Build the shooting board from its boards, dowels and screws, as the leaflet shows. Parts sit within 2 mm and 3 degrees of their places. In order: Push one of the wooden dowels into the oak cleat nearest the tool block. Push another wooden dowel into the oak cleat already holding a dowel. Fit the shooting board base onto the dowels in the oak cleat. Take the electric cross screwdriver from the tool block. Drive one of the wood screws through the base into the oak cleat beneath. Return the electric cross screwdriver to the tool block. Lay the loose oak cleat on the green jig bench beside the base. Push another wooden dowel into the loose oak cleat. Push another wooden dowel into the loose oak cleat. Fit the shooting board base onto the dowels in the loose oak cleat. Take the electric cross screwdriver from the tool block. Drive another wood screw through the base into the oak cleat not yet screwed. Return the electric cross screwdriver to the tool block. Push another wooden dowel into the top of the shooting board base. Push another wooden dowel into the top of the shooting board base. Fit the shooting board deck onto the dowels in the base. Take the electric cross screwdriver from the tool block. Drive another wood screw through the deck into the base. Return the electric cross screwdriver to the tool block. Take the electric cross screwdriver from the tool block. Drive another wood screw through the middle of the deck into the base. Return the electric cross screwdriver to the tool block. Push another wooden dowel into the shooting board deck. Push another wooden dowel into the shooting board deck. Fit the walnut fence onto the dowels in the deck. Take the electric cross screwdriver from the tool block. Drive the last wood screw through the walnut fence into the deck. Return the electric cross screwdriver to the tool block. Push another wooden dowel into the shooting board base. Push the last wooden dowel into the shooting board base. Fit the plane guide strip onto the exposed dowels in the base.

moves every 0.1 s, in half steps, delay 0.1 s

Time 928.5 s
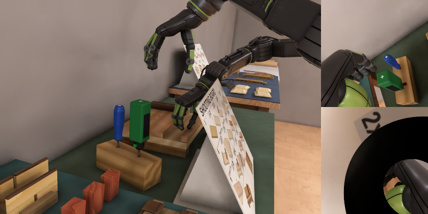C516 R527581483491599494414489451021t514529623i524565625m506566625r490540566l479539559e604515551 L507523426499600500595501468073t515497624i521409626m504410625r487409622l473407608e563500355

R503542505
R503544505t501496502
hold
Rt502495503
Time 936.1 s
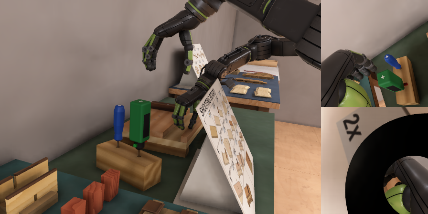C516 R528580486494600495414492450025t517525626i524565625m506566625r490540566l479539559e605513553 L505524426500600500595500469073t515497624i521409626m504410625r487409622l473407608e563500354

R545456601499500503500t498504498
R544488606e563486565
R539512607e562500554
R539524607e567506551
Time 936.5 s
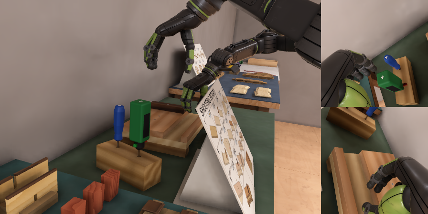C516 R537572509491599494414490451023t516527624i524565625m506566625r490540566l479539559e622507571 L506523426499600500595501468073t515497624i521409626m504410625r487409622l473407608e564500354

R540528604
R538524592498500501500
R530518575
R519520549
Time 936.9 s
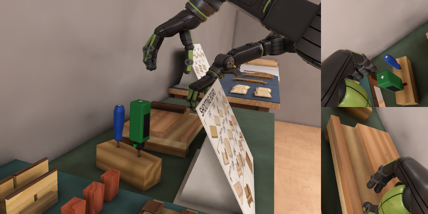C516 R544577530491599493414489451023t516528624i524565625m506566625r490540566l479539559e635511580 L506524426500600500595500468073t515497624i521409626m504410625r487409622l473407608e564500354

R510522524
R505518509
R505514504
R505514501502500499500
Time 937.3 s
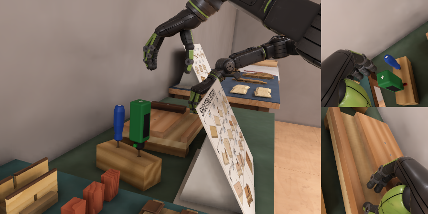C516 R546581535491599493414489451023t516528624i524565625m506566625r490540566l479539559e637513580 L506524426500600500595500469073t515497624i521409626m504410625r487409622l473407608e564500354

R507518500t499500500
R507524500
R505530501t499499501
R505536501501500497500
